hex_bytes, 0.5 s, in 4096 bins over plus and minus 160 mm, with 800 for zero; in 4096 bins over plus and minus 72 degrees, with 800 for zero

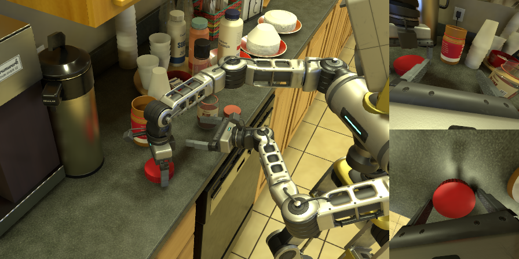R -74 919 902, 0 100 0, -31 0 95, 106. L 36 854 1005, -92 17 36, 36 0 93, 110. Camera 934, 2 64 76, 100 -3 0

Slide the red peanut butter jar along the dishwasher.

7FF7FF7567DF80386400C800800800800800800000
